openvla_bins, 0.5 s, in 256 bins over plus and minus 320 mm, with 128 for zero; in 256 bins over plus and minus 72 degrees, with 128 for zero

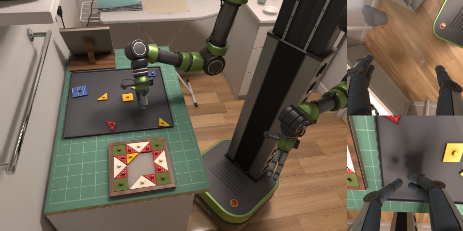R -132 -48 1116, -4 69 72, -32 -69 64, 10, tips 0 -14 145, 12 13 147, -12 13 147. L 400 200 1002, -17 92 37, 53 -23 82, 126, tips 0 75 145, 12 -74 147, -12 -74 147. Base. Camera 870, 5 -68 -73

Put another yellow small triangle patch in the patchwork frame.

118 99 169 126 153 155 19 128 128 128 128 128 128 128 128 128 128 128 128 128 128 128 255 128 128 128 128 128 128 128 128 128 128 128 128
